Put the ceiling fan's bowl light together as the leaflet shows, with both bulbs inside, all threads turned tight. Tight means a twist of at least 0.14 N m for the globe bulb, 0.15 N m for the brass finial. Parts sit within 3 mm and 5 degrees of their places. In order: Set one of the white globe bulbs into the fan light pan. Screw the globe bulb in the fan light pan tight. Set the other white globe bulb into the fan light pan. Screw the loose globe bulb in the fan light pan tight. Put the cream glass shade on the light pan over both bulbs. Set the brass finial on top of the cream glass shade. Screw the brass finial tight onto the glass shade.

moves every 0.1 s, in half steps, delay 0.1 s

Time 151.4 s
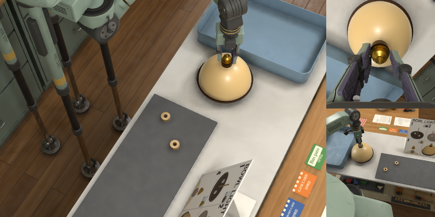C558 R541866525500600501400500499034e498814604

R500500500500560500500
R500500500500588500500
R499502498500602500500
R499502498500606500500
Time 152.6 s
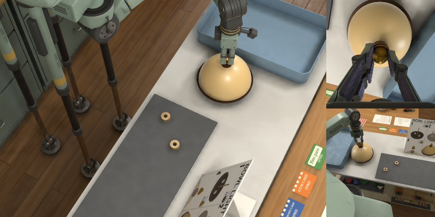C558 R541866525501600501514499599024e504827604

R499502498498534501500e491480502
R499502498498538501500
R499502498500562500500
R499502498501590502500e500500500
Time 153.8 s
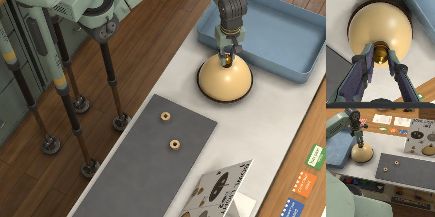C558 R541866525500600501597500526024e503825604

R499502498500520500500
R499502498500518500500
R499502498498518501500
R500502500500518503500
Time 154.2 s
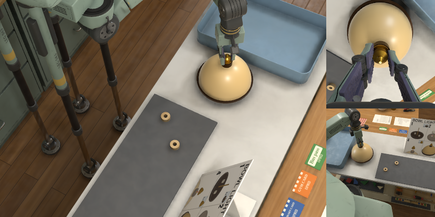C558 R541866525501600501599499512024e503825604

R500502500501518502500
R499502498500520500500
R499500498500534500500e500502503
R499500498500548503500e496486501
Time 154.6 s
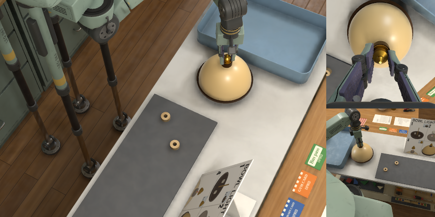C558 R541866525501600501600499498024e504827604

R500500500500556503500
R500500500501554502500
R499500498501542502500
R499500498501526502500
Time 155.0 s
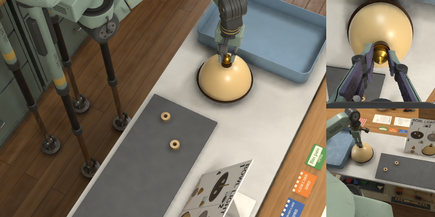C558 R541867525501600501593500462024e504826604

R499500498500520503500
R500500500500518503500
R500500500500518500500e497494500
R500500500500522500500e493482501
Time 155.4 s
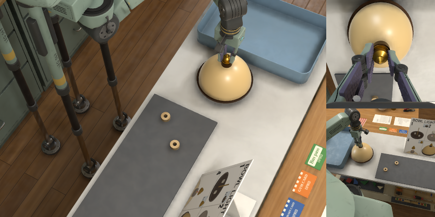C558 R541867525500600500586500448024e505828604

R499500498501534502500e493482501
R499500498501548502500
R499500498501556502500
R500500500501556502500e504510499
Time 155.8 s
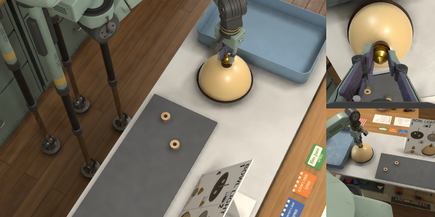C558 R541867525501600500573500432024e504826604

R500500500501558502500e497488497
R500500500500482500500e500498500
hold
hold
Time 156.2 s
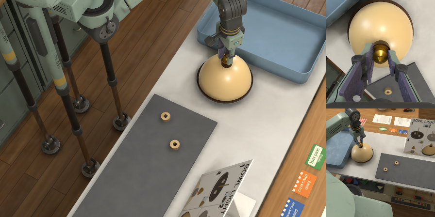C558 R541867525501600500552500415025e504826604

hold
hold
R500498500500508500500
R500498500500516500500
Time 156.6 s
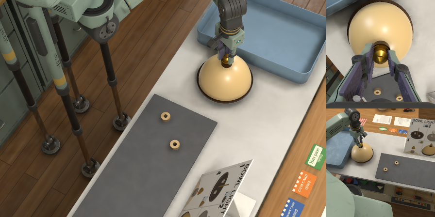C558 R541867525501600500560500420024e504827604

R500498500501522502500e496488498
R500498500501522502500e490472498
R500498500500516500500
hold
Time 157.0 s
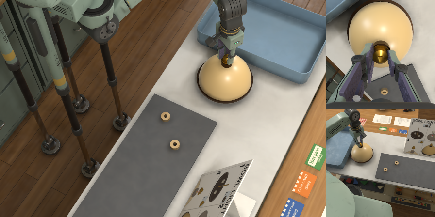C558 R541867525501600500549500413024e503825604

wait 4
R500496500
hold
hold
R500496500503512500500
R500498500503522500500
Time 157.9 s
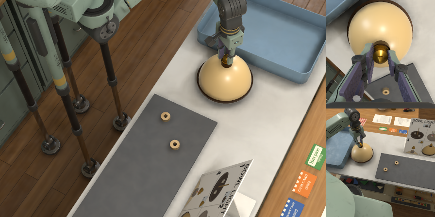C558 R541867525501600500547499412024e503824605

R500498500501520502500
hold
hold
R500498500500510500500
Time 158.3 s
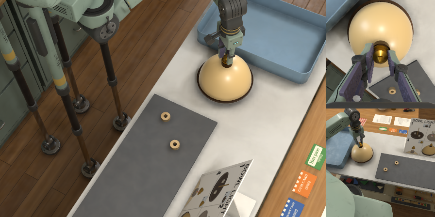C558 R541866525501600500537500407024e503825604

R500498500500520500500
R499498498500524500500
R500498500503522500500
R500498500503516500500
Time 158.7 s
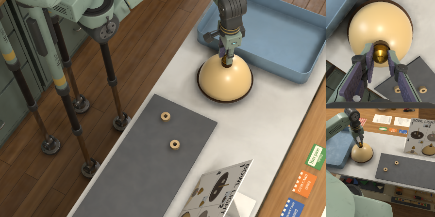C558 R541866525501600500525500403024e504827605

hold
R500498500500502500500
hold
hold
R500498500500508500500
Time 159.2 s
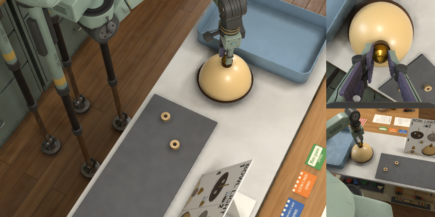C558 R541866525501600501521500402024e504827604

R500500500500516500500
R500500500500520500500e499494498
R502500499500518500500
R502500499500512500500e497490500
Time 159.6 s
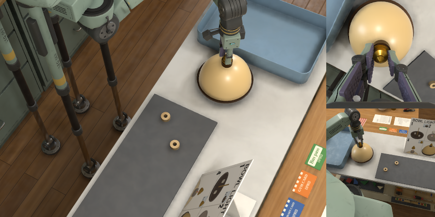C558 R541866525500600500511500401024e504827604

hold
hold
hold
R500500500500500500516
hold
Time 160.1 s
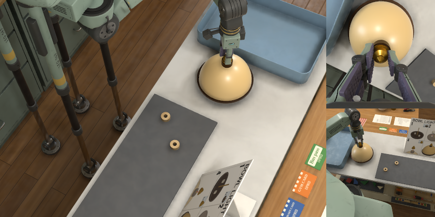C558 R541866525500600501508501400024e504826604

hold
hold
hold
hold
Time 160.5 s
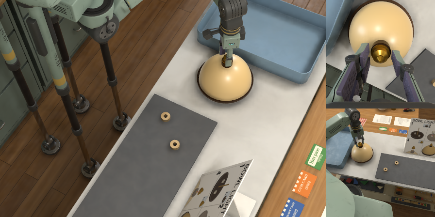C558 R541866525500600501508501400040e504825604

R500492500499500498522
R500480500
R493460501499500498540
R484440503498502494538
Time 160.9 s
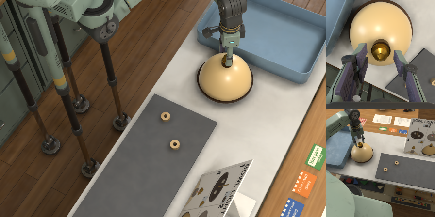C558 R541864525501600500508500400050e503825604

R464432510496500485500
R439440517492500475500
R427452522492500468500
R429462521492500468500
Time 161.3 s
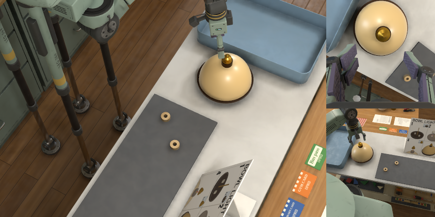C558 R532851527514599496507495400084e497819609

R440472516492500475500
R459482511494500484500
R477490506498500491500
hold
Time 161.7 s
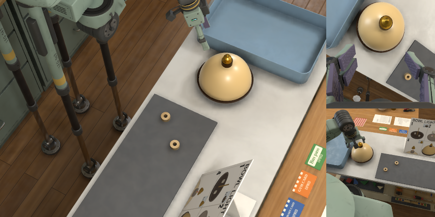C558 R521845530531595491505489401084e487818619

hold
hold
R500500500
hold
